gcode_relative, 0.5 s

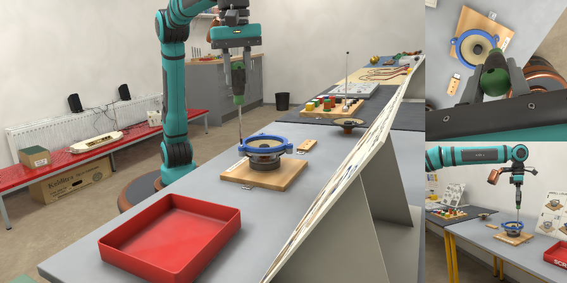R 777 -169 261, 0 0 -100, -49 -87 0, 32. Camera 1368 -647 346, -80 53 -30, 57 82 -8

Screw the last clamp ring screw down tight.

G91 G1 X0.6 Y-0.2 Z-7.4 A0.0 B0.0 C-39.9 S22.4
